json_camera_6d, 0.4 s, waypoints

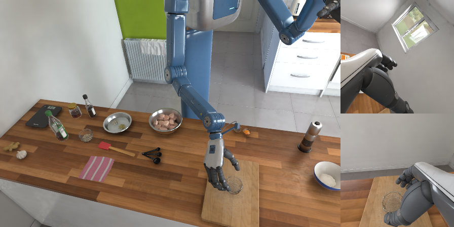R 288 299 1050, 56 78 27, -56 60 -57, 101, tips 22 5 177, 30 128 178, 6 127 178, -18 128 173, -39 129 154. L 642 -341 827, -59 69 -42, -81 -50 31, 136, tips 21 15 175, 30 -148 177, 6 -149 178, -18 -150 173, -40 -147 146. Camera 1064, -7 -73 -68
{"right": {"position": [0.288, 0.299, 1.050], "rotation": [0.609, -0.165, -0.776, -0.562, 0.600, -0.569], "gripper": 0.101, "thumb": [0.022, 0.005, 0.177], "index": [0.030, 0.128, 0.178], "middle": [0.006, 0.127, 0.178], "ring": [-0.018, 0.128, 0.173], "little": [-0.039, 0.129, 0.154]}, "left": {"position": [0.642, -0.341, 0.827], "rotation": [-0.001, -0.525, -0.851, -0.810, -0.499, 0.308], "gripper": 0.136, "thumb": [0.021, 0.015, 0.175], "index": [0.030, -0.148, 0.177], "middle": [0.006, -0.149, 0.178], "ring": [-0.018, -0.150, 0.173], "little": [-0.040, -0.147, 0.146]}}

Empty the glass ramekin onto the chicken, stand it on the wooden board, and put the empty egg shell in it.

{"right": {"position": [0.294, 0.208, 1.045], "rotation": [0.611, -0.166, -0.774, -0.557, 0.604, -0.570], "gripper": 0.110, "thumb": [0.022, 0.002, 0.177], "index": [0.030, 0.131, 0.178], "middle": [0.006, 0.131, 0.177], "ring": [-0.018, 0.133, 0.173], "little": [-0.040, 0.134, 0.152]}, "left": {"position": [0.642, -0.342, 0.827], "rotation": [-0.001, -0.526, -0.851, -0.810, -0.498, 0.308], "gripper": 0.136, "thumb": [0.021, 0.015, 0.175], "index": [0.030, -0.148, 0.177], "middle": [0.006, -0.149, 0.178], "ring": [-0.018, -0.150, 0.173], "little": [-0.040, -0.147, 0.146]}}
